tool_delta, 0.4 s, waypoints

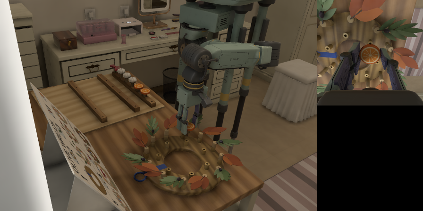R 131 566 803, 1 100 0, 85 -1 53, 41. Base. Camera 672, 3 52 85, 100 -5 0

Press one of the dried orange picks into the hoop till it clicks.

R501500523500500500490 B500500500
